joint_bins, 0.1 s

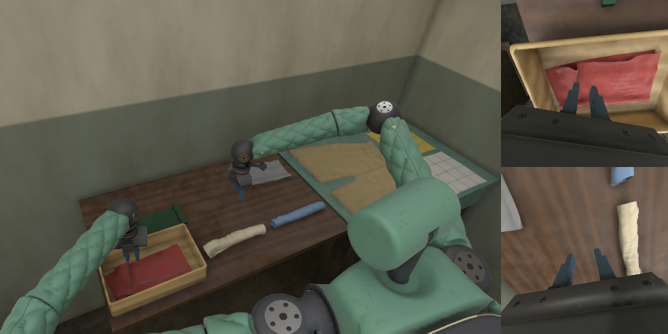R joints 109 15 -114 98 -74 69 -18, 739 100 122, 1 0 -100, -100 -6 -1, 37. L joints 87 86 -91 121 87 -86 26, 580 530 85, -1 1 -100, -16 -99 -1, 20. Torso joints 592. Camera -224 486 1073, 72 -32 -62, -35 -93 7

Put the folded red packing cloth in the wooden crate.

128 133 127 127 128 129 123 85 130 126 125 128 126 128 140 40 127
